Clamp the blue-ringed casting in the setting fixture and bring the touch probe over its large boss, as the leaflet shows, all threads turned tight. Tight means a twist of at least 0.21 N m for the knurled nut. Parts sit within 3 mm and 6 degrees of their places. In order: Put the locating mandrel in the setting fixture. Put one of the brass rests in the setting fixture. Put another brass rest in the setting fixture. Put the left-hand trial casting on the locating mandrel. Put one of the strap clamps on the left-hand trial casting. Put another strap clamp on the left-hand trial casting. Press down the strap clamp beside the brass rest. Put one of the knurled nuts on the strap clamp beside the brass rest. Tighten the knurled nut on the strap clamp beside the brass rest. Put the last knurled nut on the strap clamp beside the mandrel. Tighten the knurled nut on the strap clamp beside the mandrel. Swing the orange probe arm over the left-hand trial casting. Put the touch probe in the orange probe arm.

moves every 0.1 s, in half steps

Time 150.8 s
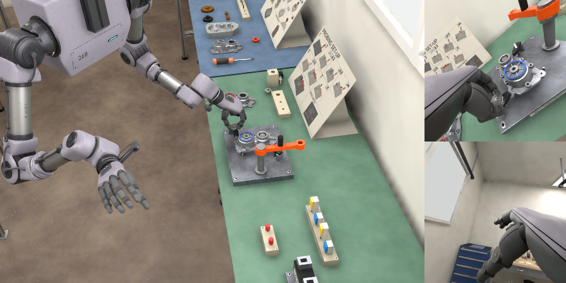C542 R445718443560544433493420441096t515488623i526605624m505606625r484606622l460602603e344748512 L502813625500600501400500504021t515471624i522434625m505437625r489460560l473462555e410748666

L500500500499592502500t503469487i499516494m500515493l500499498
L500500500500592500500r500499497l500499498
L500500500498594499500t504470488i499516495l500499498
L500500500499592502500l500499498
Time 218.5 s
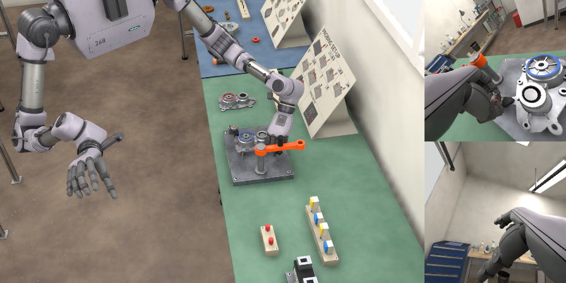C542 R421718454541544420479419445096t515488623i526605624m505606625r484606622l460602603e340748545 L539814593500600500550500586020t514472624i522435625m505437625r488458557l472460552e494744662

L499500502500502500500
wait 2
Lt504473490i499516495m500512495r500499499l500499499
Lt502487497i499507498m500506498
Lt500501500i500499500m500500501r500501500l500501500
Lm500499500r500501501l500501501
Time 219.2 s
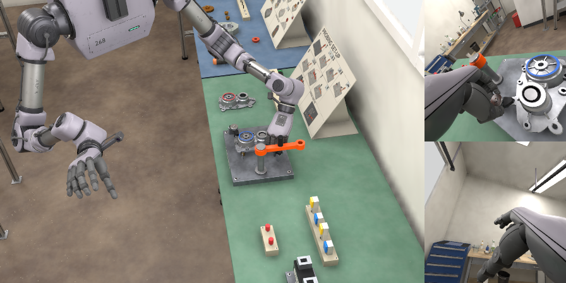C542 R421718454541544420479419445096t515488623i526605624m505606625r484606622l460602603e340748545 L539814593501600500551500586024t515473624i522434626m505436626r488458556l472460551e494744661

hold
Lt500500499i500499500m500499499
Lt500501500i500499500m500499500
Lt500505500i501495500m500494500r500500501l500500501
Li501495500m500492500r500501505l500501504
Lm500494500r500501505l500502505
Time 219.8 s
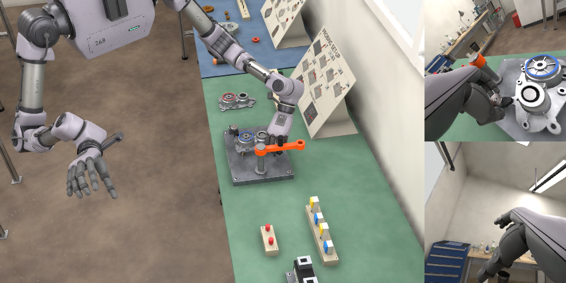C542 R421718454541544420479420445096t515488623i526605624m505606625r484606622l460602603e340748545 L539814594501600500551500586035t515478624i523428626m505428625r488459560l473461554e494744661

L501498498500498500500i500499500m500498500r500501506l500502505
L501500498500472500500r500501505l500501504
L500500500500438500500
L497502503500418500500
